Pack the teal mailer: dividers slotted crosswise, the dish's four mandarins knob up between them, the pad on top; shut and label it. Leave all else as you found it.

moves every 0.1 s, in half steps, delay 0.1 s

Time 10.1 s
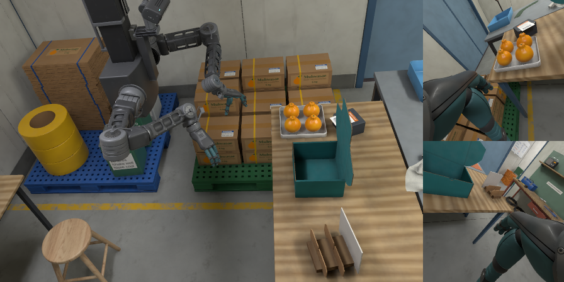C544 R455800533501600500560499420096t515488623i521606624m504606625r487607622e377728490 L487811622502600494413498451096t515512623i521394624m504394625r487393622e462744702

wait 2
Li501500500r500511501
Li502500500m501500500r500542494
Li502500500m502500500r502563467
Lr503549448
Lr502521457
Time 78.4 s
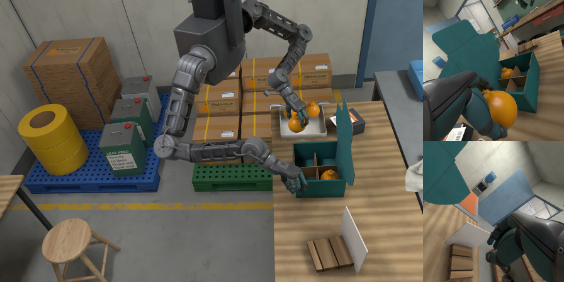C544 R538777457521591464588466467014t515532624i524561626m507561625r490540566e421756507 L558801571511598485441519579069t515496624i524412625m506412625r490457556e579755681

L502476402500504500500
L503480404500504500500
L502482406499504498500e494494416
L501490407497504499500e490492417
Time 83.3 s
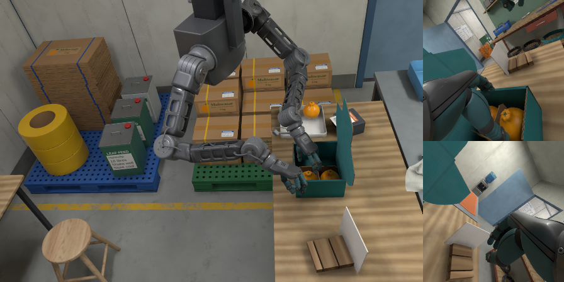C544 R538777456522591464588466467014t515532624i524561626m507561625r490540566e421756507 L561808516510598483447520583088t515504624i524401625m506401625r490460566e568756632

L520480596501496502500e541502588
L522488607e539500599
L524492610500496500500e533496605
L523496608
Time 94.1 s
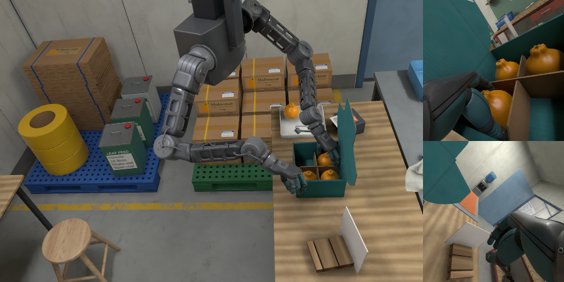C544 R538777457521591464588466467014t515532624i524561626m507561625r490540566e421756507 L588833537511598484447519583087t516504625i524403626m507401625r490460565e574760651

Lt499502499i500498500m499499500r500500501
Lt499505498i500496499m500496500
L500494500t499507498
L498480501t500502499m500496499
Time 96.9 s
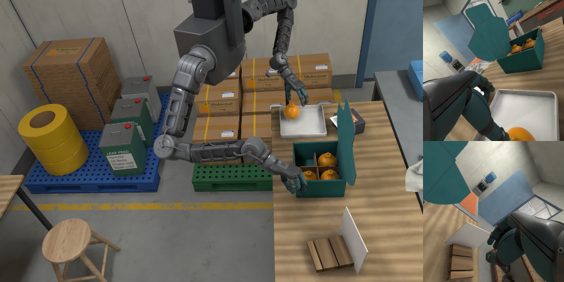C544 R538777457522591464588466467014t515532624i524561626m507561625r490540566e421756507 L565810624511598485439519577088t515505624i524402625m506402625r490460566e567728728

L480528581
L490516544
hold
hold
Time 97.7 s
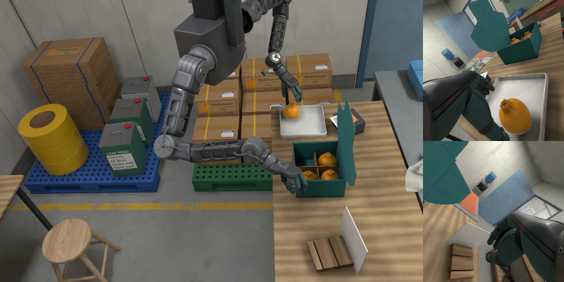C544 R538777457521591464588466467014t515532624i524561626m507561625r490540566e421756507 L561817636512598485438519576095t515508624i524397625m506399626r490460566e562720734

L498560482
L507558489
L505556492
L503536493
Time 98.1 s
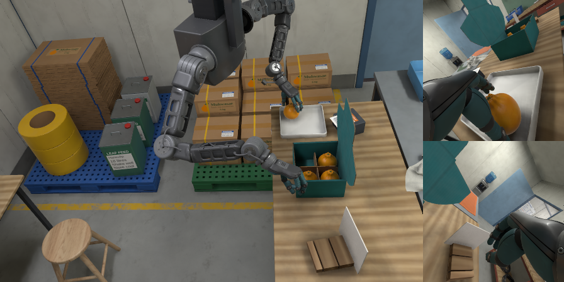C544 R538777457521591464588466467014t515532624i524561626m507561625r490540566e421756507 L561829633512598485438519576096t515510624i524398625m506396625r490460566e564732729

hold
hold
hold
Lt500493501i500503500m500505500
Li500503500
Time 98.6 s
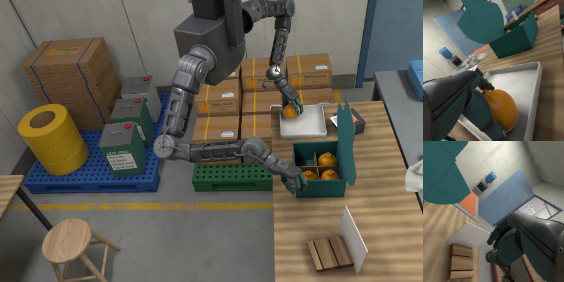C544 R538777457521591464588466467014t515532624i524561626m507561625r490540566e421756507 L561833632512598485438519576096t515510624i524398625m506396625r490460566e564735727

Lm500505500
Lt500497500m500505500
Lt500497500i500496498m500505500
Lt500497500i500496498m500505500
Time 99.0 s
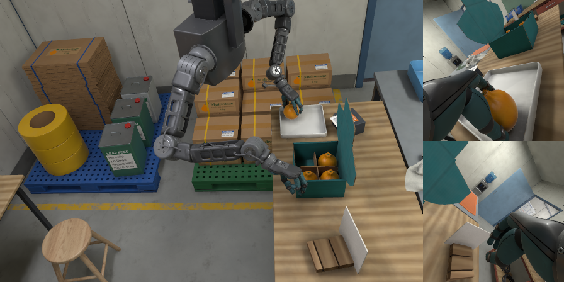C544 R538777457521591464588466467014t515532624i524561626m507561625r490540566e421756507 L561832632512598485438519576084t515502625i523405627m506403625r490460566e564735727

Lt500502500i500492498m500505500
Lm500505500
Lm500505500
Lt500501500m500505500
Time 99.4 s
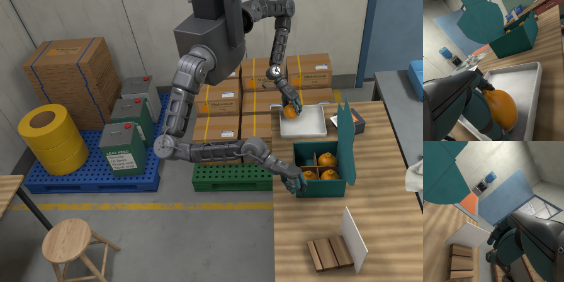C544 R538777457521591464588466467014t515532624i524561626m507561625r490540566e421756507 L561832632512598485438519576084t515503625i523399626m506409625r490460566e564735727

Lm500501500
Lt500493501i500503501m500503500r500500499
Lt501486502i500506502m500505500r500500497
Lt501482501i500508502m500508499
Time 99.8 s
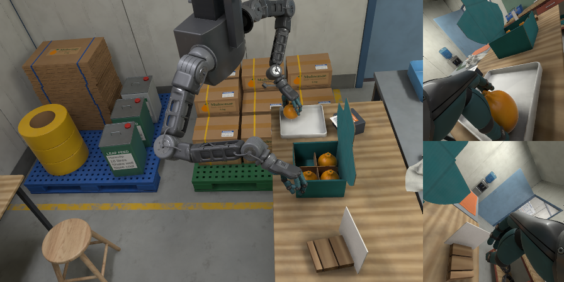C544 R538777457521591464588466467014t515532624i524561626m507561625r490540566e421756507 L561832632512598485438519576083t515503625i523397625m506412625r490460566e564735727

Lt500485501r500500497
Li500503501m500510499r500500497
Li500502500m500512498
Lr500500497
hold
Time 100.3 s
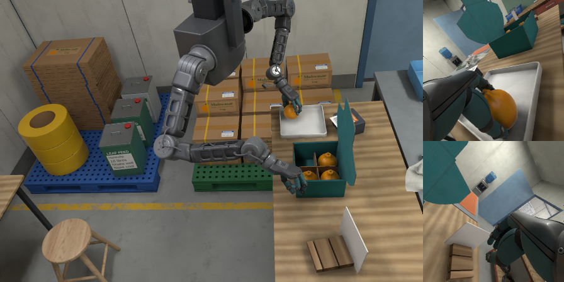C544 R538777457521591464588466467014t515532624i524561626m507561625r490540566e421756507 L561833632512598485438519576074t515498626i523407628m506412625r490460561e564735727

L500494500t499488500r500499497
L500470500
L502444496
L503432482i500501500r500499499
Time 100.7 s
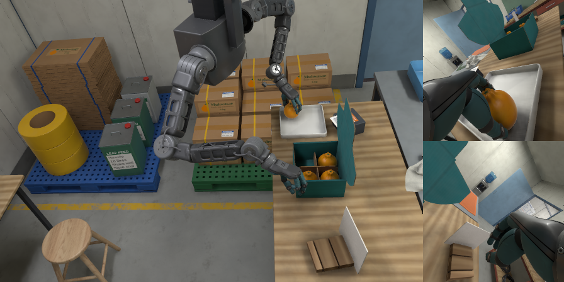C544 R538777456521591464588466467014t515532624i524561626m507561625r490540566e421756507 L561829632512598485438519576073t515497625i523407627m506412625r490459557e564734728

L502434461500502500500
L500442436
L503448418500504500500t499487500m500512499r500499499
L504454401
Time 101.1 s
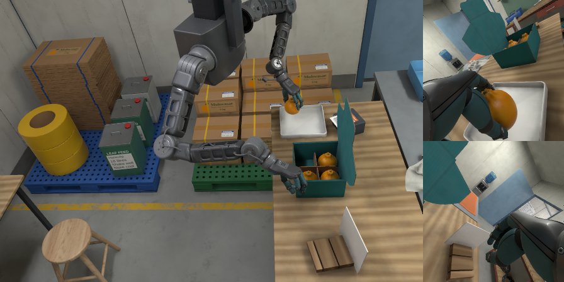C544 R538777457521591464588466467014t515532624i524561626m507561625r490540566e421756507 L561817623512598485439519577073t515497625i523408627m506412625r490458557e566731728

L502456395500504500500e537556427
L501462400e536552423
L504470412499504498500e531542426
L503476418
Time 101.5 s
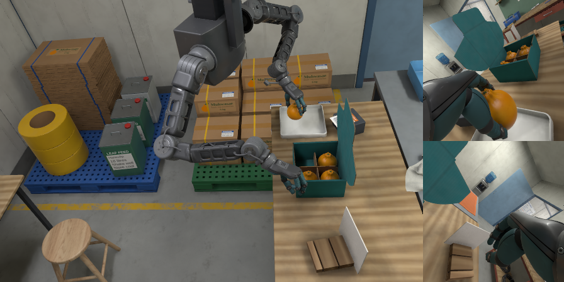C544 R538777456521591464588466467014t515532624i524561626m507561625r490540566e421756507 L562808602511598485440519578072t515497625i523408627m506412626r490457556e572742714

L502476413500504500500
L502476406500504500500
L502478406
L502480409500504500500e517524411
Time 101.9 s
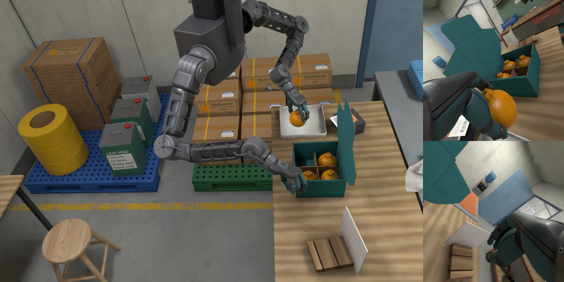C544 R538777456521591464588466467014t515532624i524561626m507561625r490540566e421756507 L562804584511598485442519580072t515497625i523408627m506412626r490457556e577750698

L503482411e516516412
L503482408499504498500e511512413
L502486406e505512410
L503492399498504501500e500512406
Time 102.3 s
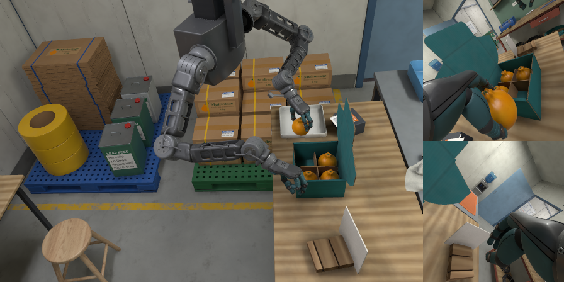C544 R538777457521591464588466467014t515532624i524561626m507561625r490540566e421756507 L562801566511598485444519581072t515497625i523408627m506412626r490457556e580755680

L503496392498504501500e495510402
L501500393500504500500e490506402
L501500405499504498500e488500413
L501502442
